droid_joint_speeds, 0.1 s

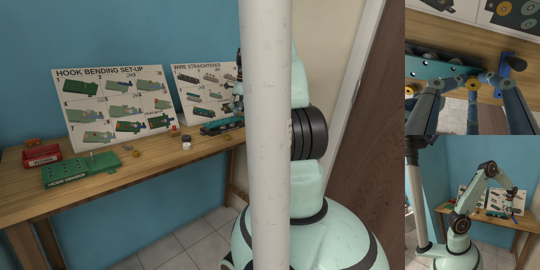R joints 52 27 92 10 56 63, 317 -408 58, 0 1 -100, -50 -87 -1, 22, tips 0 -18 146, 17 9 146, -17 10 146. Torso joints 200. Base. Camera -162 439 364, 59 -70 -41, -76 -65 2

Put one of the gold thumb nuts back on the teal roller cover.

[0.03, 0.00, 0.00, 0.10, 0.00, 2.11, 0.95, 0.000, 0.000, 0.000, -0.014, 0.008, 0.001, 0.000, 0.000, 0.000, 0.000, 0.000, 0.000, 0.00]
